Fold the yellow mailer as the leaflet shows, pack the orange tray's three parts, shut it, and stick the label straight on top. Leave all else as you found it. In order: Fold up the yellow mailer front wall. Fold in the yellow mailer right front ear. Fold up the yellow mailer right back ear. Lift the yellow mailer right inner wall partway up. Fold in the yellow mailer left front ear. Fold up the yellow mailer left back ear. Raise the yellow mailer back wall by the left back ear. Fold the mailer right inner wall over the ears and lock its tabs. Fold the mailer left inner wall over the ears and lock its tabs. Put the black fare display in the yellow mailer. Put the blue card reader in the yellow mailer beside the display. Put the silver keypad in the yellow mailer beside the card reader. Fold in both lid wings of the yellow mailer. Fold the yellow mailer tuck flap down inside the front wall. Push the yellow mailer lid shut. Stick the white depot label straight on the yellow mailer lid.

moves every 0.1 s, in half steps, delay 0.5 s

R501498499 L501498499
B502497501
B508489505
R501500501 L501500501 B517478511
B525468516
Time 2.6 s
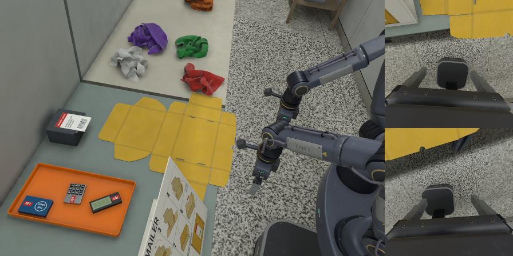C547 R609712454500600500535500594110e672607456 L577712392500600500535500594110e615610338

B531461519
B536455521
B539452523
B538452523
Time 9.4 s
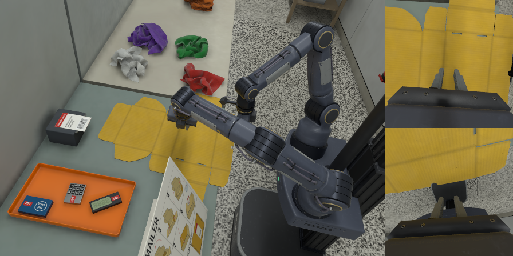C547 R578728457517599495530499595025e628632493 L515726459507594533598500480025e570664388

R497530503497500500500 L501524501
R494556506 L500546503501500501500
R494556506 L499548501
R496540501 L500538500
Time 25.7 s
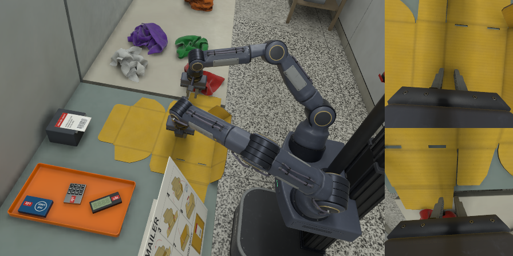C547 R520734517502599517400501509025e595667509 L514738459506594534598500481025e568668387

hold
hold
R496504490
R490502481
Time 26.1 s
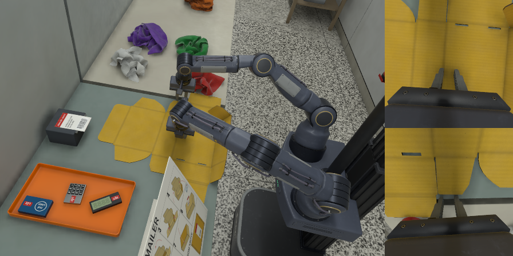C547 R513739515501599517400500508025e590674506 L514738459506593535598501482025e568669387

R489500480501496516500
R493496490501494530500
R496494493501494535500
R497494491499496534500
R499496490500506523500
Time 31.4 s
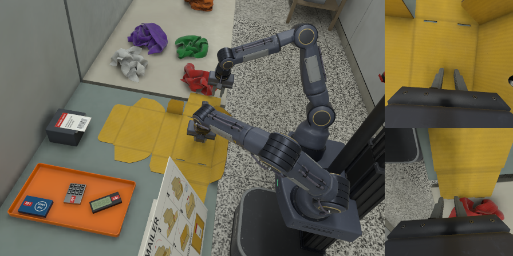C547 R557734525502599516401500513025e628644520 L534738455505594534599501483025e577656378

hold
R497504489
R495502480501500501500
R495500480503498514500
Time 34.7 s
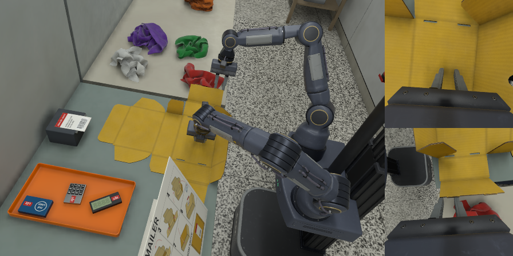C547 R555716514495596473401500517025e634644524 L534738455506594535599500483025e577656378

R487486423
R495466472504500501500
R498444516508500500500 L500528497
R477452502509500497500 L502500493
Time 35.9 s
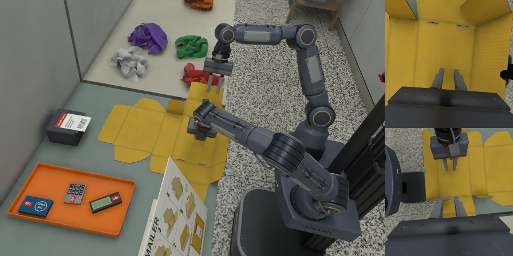C547 R540697480494593465401500517025e619646513 L535728451504594533599502483025e584649373

R499604484e472530511 L543470417488492534500
R500588489e473530509 L545482426488492534500
R500574489 L549500433488494534500
R502556493 L559526443488494534500
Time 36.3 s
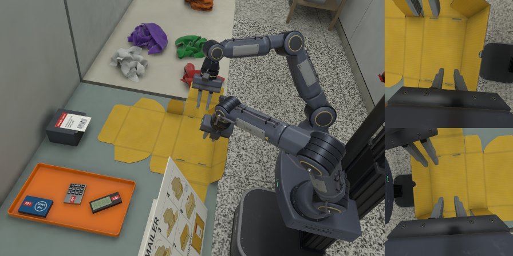C547 R533712469494594466401500517025e611650511 L542716436482595527597522487025e606636363

R501538499 L563550453488494534500
R501520501 L557564461490494530500
R501518501501500499500 L546574467490494527500
L510574485494496517500
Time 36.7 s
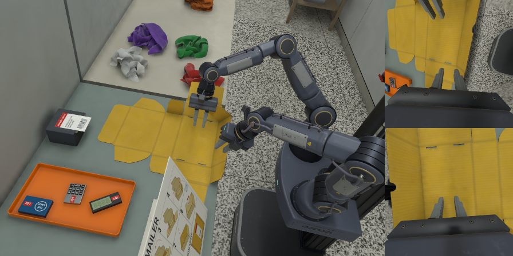C547 R532733466494594466401500517025e605656512 L551711419457588518588545489025e630631355

L480570502
L477546505501500501500
L491516503
hold
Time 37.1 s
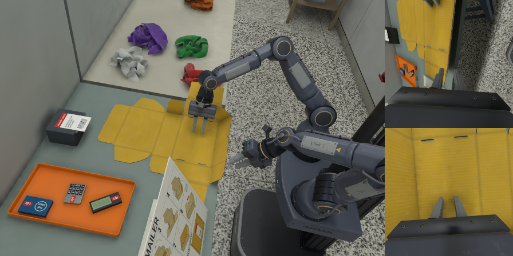C547 R532738465493593465401499517025e604657513 L563722409436577509576564488025e636631353

hold
hold
hold
L499500501
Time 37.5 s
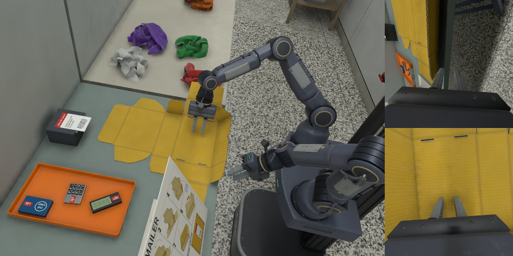C547 R532738465494594465401500517025e604657512 L561734409432573508572568487025e622632358

L497500500
hold
hold
hold
R501522501 L473498492504504501500
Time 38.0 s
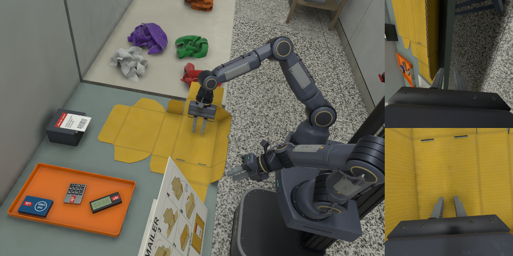C547 R532738465494594465401500517025e604657512 L561734409432573508572568488025e622632358

R501526501 L447498485508508503500
R501528501 L434498486511510503500
L432498496513512502500
L436488512511512497500
L443478522511512495500
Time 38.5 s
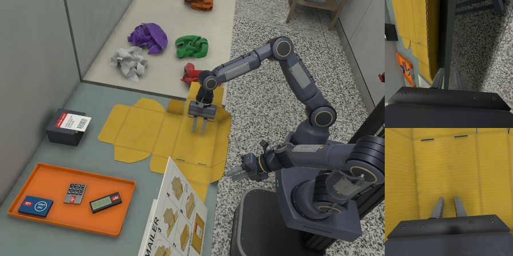C547 R532738465494594465401500517025e604657512 L561734409432573508572568487025e622632357

L455472535510510490500
L471476542509508489500e486502505
L479476548506508489500e480506497
L486482546502504484500e473510498
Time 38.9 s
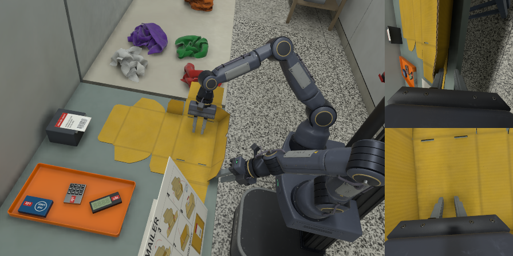C547 R532738465494594465401500517025e604657513 L545733407433572521571570488024e619633356

L495488555498502477500e463512505
L505494554493500476500e459512515
L512500553489496477500
L519506551486494483500
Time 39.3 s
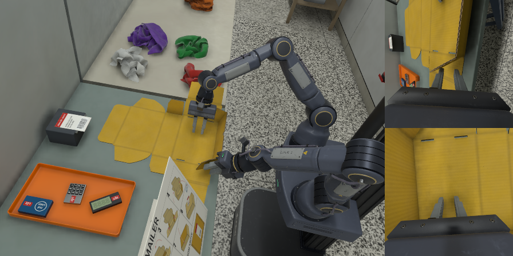C547 R532738465494594465401500517025e604657512 L538729414440574529574566487024e616634357

L525512546482492487500
L528516534483492491500
L526516525487492496500
L521514516490494498500
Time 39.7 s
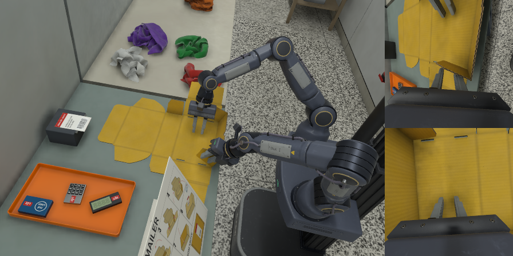C547 R532738465494594465401500517025e604657512 L537726425452584527584553485024e607636359

L513510507494498500500
L506504503497500500500
L496502499499500499500
L465500495493500490500
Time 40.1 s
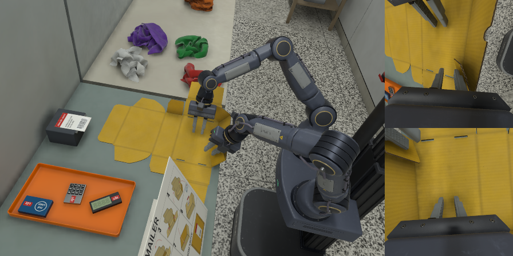C547 R532738465494594465401500517025e604657512 L543729434459590513589543484024e601637368

L432498487488502481500
L414500480485504478500
L409500471483504480500
L409502463485504481500
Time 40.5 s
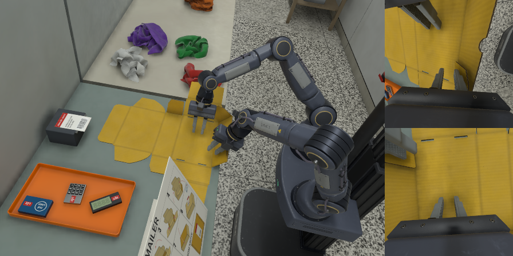C547 R532738465494594465401500517025e604657512 L545730435459591509589542484024e600637370

L410504456486502483500
L418508449488502484500
L419510442489502486500
L421510435489502488500
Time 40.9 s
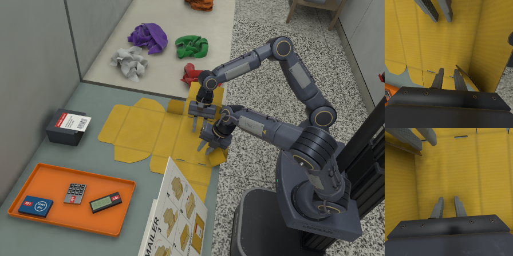C547 R532738465494594465401500517025e604657513 L528730431473596500594527478025e588645373

L423512435489502488500
L429518441489502488500
L441522454492502491500
L465528475496502496500
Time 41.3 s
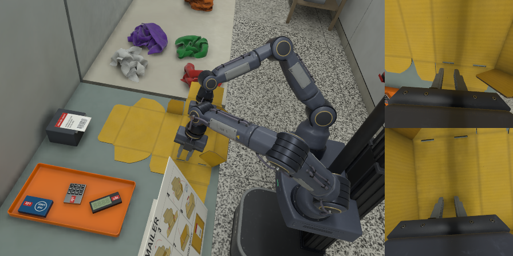C547 R532738465494594465401500517025e604657513 L512732422484598492596513475025e576656376

L487530493
L499518501499500501500
hold
hold
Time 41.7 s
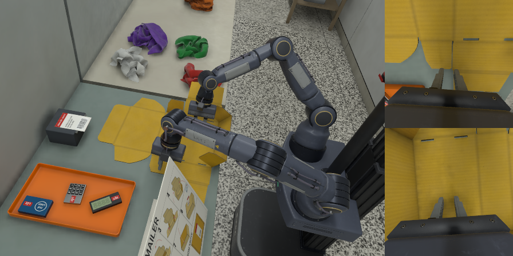C547 R532738465494594465401500517025e604657513 L496735409494599485596502473025e567670381

L500504511
L502504520500500503500
L501500521505504514500
L500498517509506527500
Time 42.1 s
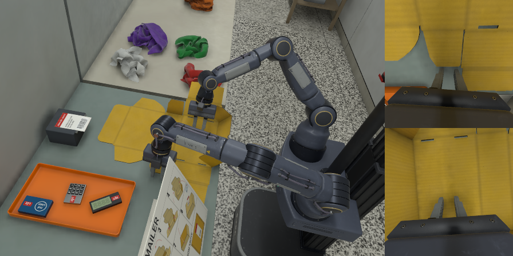C547 R532738465494594465401500517025e604657512 L493739407495599484596500472025e566672382

L501496510512506533500e535448447
L501496510512504533500e533454454
L501498510508492523500
L503500511505480509500
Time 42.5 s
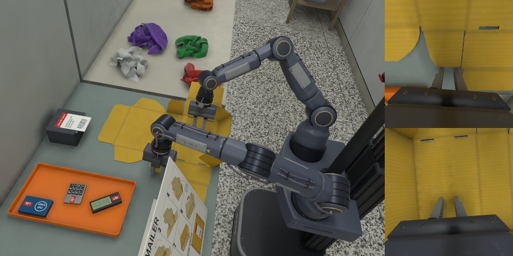C547 R532738465494594465401500517025e604657512 L493739409491598484596504471025e567670381

L503502509513476499500
L504504507524476496500
L505504509526484489500
L504504510520490481500
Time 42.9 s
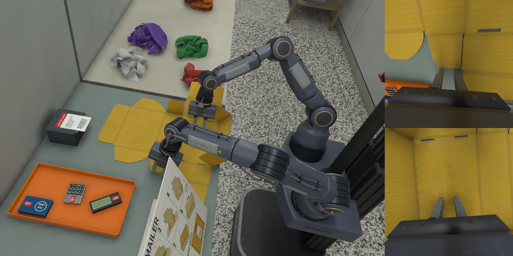C547 R532738465494594465401500517025e604657512 L493738409471595490592525470025e573661374

L504496513509496480500
L504486516499500484500
L505478523502504484500
L507474527510508482500
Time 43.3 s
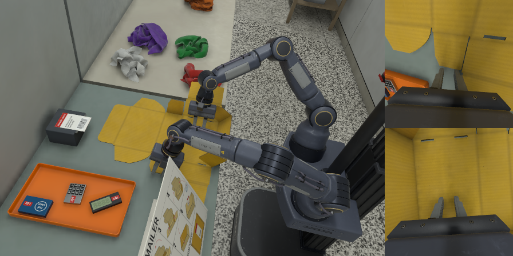C547 R532738465494594465401500517025e604657512 L493738409473596495596526488024e573662371

L509474533517510481500
L511476537520512483500
L511486534514510489500
hold
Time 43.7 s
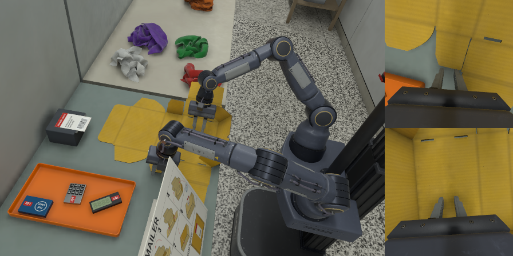C547 R532738465494594466402500517025e604657512 L493737409486599497599514491024e569667375

L501498501503500500500
hold
hold
L499504490490504501500
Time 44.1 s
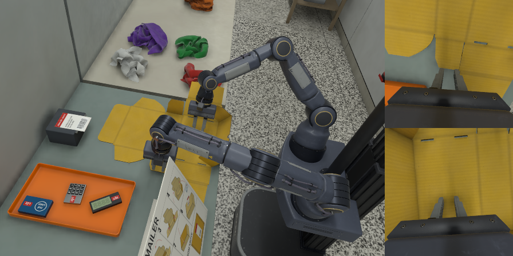C547 R532738465494594465402500517025e604657513 L494732414499600508599503484025e566672377

L496510479480508502500
L495512474474512502500
L493512473473512504500
L495520477476510504500
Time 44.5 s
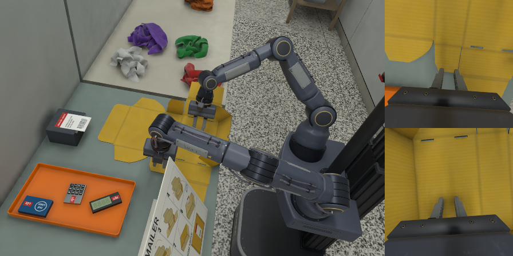C547 R532738465494594465402500517025e604657513 L495731415499600510599502484025e566671377

L495526483482510504500
L497528491489506503500
L500524500
L504514513
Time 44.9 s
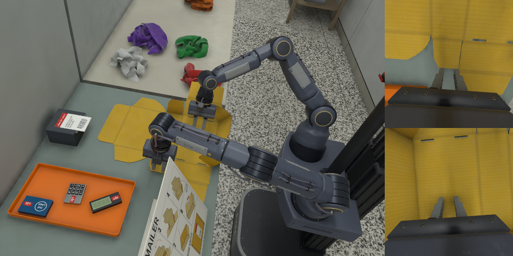C547 R532738465494594465402500517025e604657512 L494733410498600495597501477025e566672381

L504504518500500503500
L502500520505502514500
L501498516511506526500
L500496508512506533500
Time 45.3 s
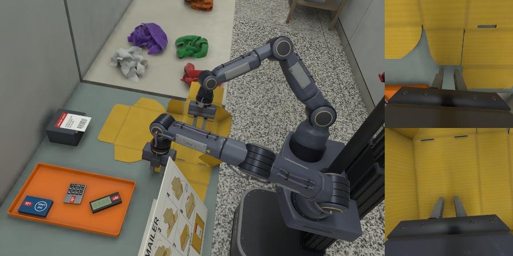C547 R532738465494594465402500517025e604657512 L493739407495599484596500472025e565673383

L501496510512506533500
L503498511508494520500
L505500511506482506500e503496500
L505502511513476499500
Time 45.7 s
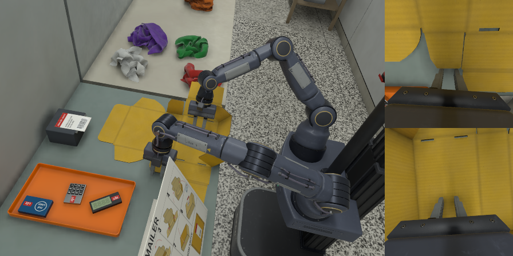C547 R532738465494594466402500517025e604657512 L493739409488598485595507471025e568668379

L505504509523478495500
L505504509526486486500
L505504511523490481500
L504496513513496482500
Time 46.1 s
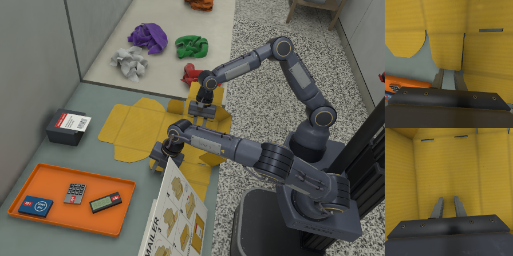C547 R532738465494594466402500517025e604657512 L493738409470595489593527474025e573661375

L503488517506500483500
L504480521506504483500
L505478526509508480500
L507474530513512482500
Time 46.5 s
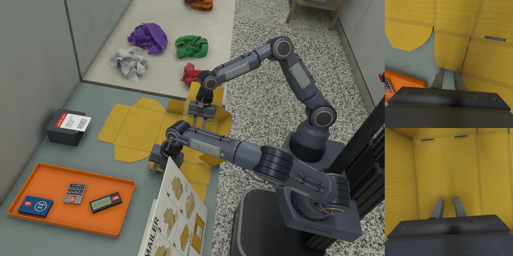C547 R532738465494594466402500517025e604657512 L493738409477597498597523490024e572664371

L509476533516512485500
L507486527513508490500
hold
hold
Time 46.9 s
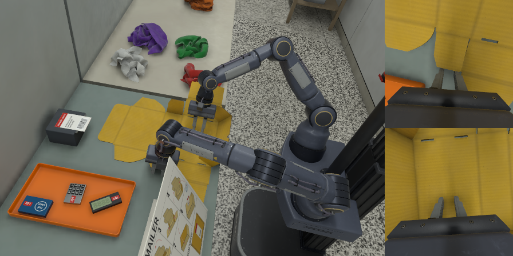C547 R532738465494594466402500518025e604657512 L493735410490599502599510490024e568669375

hold
hold
hold
hold
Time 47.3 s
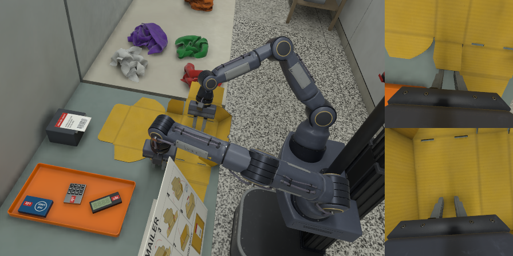C547 R532738465494594466402500518025e604657512 L494731413499600510599502484024e566672377

L504488518507502496500
L506476535514504495500
L509470550517504495500
L510472557516502496500
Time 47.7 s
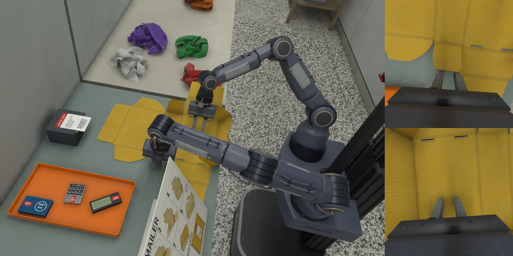C547 R532738465494594466402500518025e604657512 L494731414500599510599502484025e566672377

L512486558
L510502551503500500500
L509512550
L508518545
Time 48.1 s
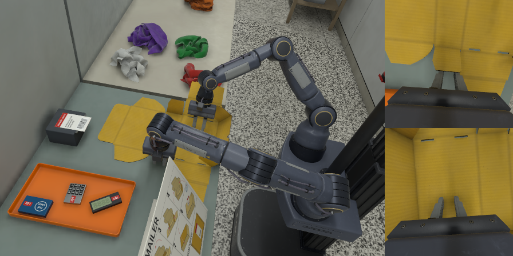C547 R532738465494594465402500518025e604657513 L495728419502599517598501482025e565673379

L509524541496500501500
L508528534489500503500
L507532530483500503500
L504532521482500504500
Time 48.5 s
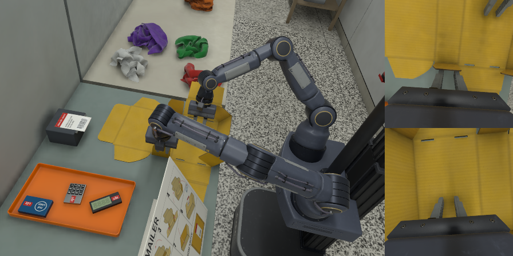C547 R532738465494594465402500518025e604657512 L497726431504597522598500481025e565674384

L503530514484498504500
L503526509489500503500
L500516503493500501500
hold
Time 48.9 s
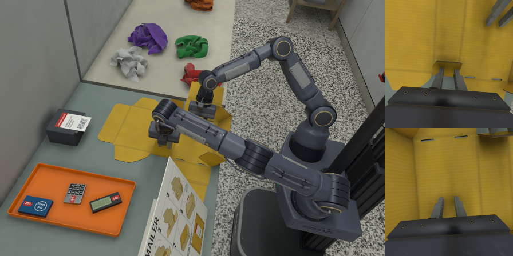C547 R532738465494594465402500518025e604657512 L499732439503599516598500481025e565676391

hold
L500502500500500500540
L500498500500500500540
L500490497500500500540
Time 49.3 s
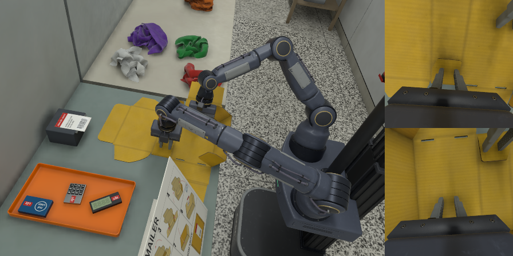C547 R532738465493594465402500518025e604657512 L499737442501600506598500481025e565678397

L499480493501500501540
L497470486500500500540
L498468480497500500540
L496470473496500501540
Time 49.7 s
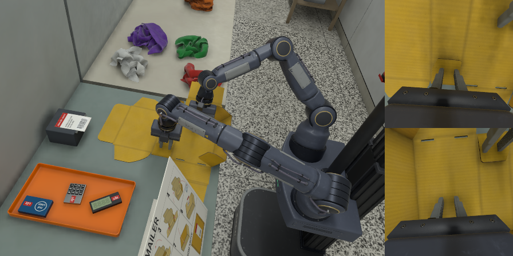C547 R532738465494594465402500518025e604657512 L499737442501600505598500481025e565678397

L494474465496500501540
L495488460494500500540
L496504462496500501540
L501514472
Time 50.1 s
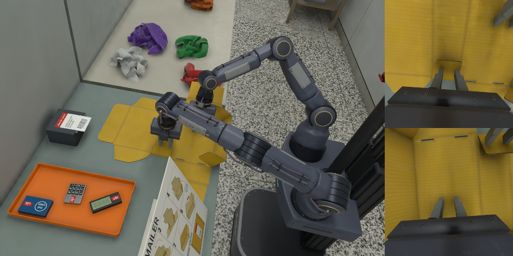C547 R532738465494594465402500518025e604657512 L499732439501600504598500481041e565676397

L505514485
L514506492
L526494495
L528478495
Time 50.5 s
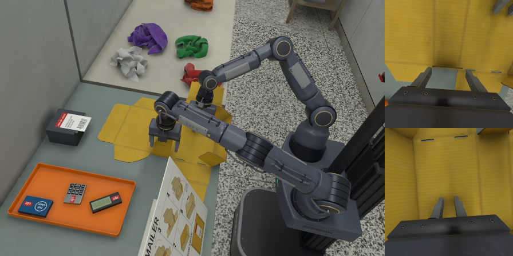C547 R532738465494594465402500518025e604657512 L498729432500600501598500481099e566674393

L528472495499500499500e513476479
L535470494
L543474492
L548478492
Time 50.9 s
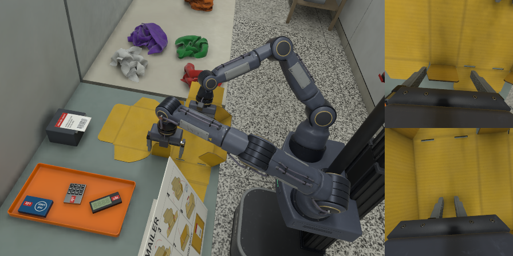C547 R532738465494594465402500518025e604657512 L501730429499600501598501481110e567670388

L551484492
L554486493497500486500
L554490493496500476500
L557496493495500472500
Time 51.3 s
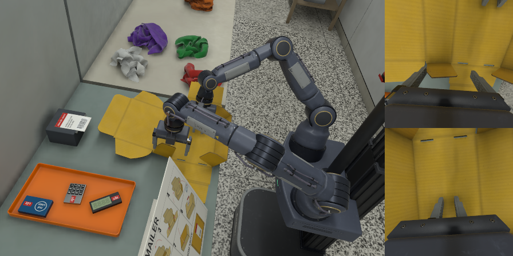C547 R532738465494594465401500517025e604657513 L507723428497600501598503482110e571663383

L555504491495502472500
L553512491493502470500
L547518494493502473500
L534526495497500486500
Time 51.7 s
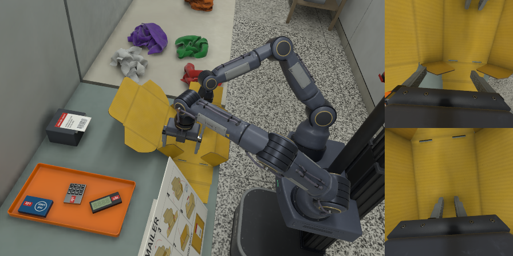C547 R532738465494594465401500517025e604657513 L515718426503600500598498482110e576657379

L521530496500500500500
L511528497501500501500
hold
hold
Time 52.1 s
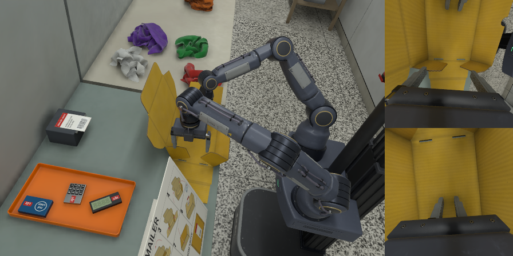C547 R532738465494594465401500517025e604657512 L525717425516599497597484482109e576656379

L506522497497498497500
L510522496499494499500
L511526497500494503500
L510528499501498507500
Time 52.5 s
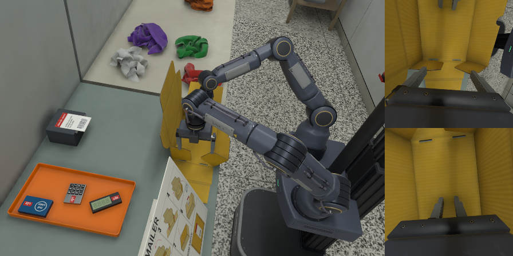C547 R532738465494594465401500517025e604658513 L527718425513599498597487482109e579653376

L508530500501500507500
hold
hold
hold
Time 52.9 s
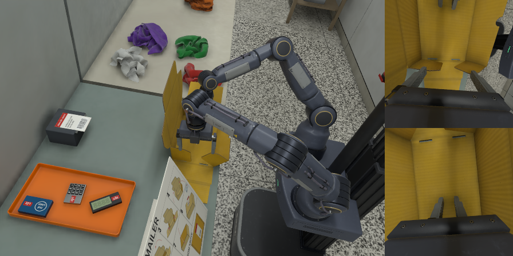C547 R532738465494594465401500517025e604657513 L528717424513599498598487485110e580653375

L499524501499500499500
L500518500497500491500
L503518500499500490500
L507522499
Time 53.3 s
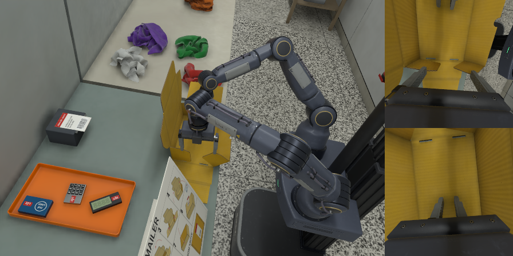C547 R532738465494594465401500517025e604658513 L530717424513599499598487485110e581652374

L511524497499500493500
L511524497
L507524499500500497500
L501526499501500501500
